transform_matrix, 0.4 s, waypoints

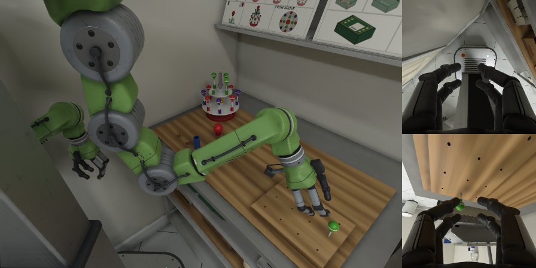R 48 -643 110, -24 -51 -83, 91 -42 -1, 31, tips 18 -23 146, 18 24 146, -18 24 146, -18 -24 147. L 241 69 25, 0 0 -100, 0 -100 0, 29, tips 18 23 147, 18 -22 146, -18 -22 146, -18 23 146. Base. Camera -320 -386 619, 80 7 -60, 5 -100 -6
right matrix: 0.342 0.909 -0.238 0.048 0.754 -0.417 -0.508 -0.643 -0.561 -0.006 -0.828 0.110; gripper: 0.031; thumb: 0.018 -0.023 0.146; index: 0.018 0.024 0.146; middle: -0.018 0.024 0.146; ring: -0.018 -0.024 0.147
left matrix: 1.000 -0.001 0.000 0.241 -0.001 -1.000 0.002 0.069 0.000 -0.002 -1.000 0.025; gripper: 0.029; thumb: 0.018 0.023 0.147; index: 0.018 -0.022 0.146; middle: -0.018 -0.022 0.146; ring: -0.018 0.023 0.146
base: 0.000 0.000 0.000

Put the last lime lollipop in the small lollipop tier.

right matrix: 0.432 0.851 -0.297 0.016 0.697 -0.524 -0.489 -0.659 -0.573 0.004 -0.820 0.077; thumb: 0.018 -0.024 0.146; index: 0.018 0.024 0.147
left index: 0.018 -0.023 0.147; middle: -0.018 -0.023 0.147; ring: -0.018 0.023 0.147
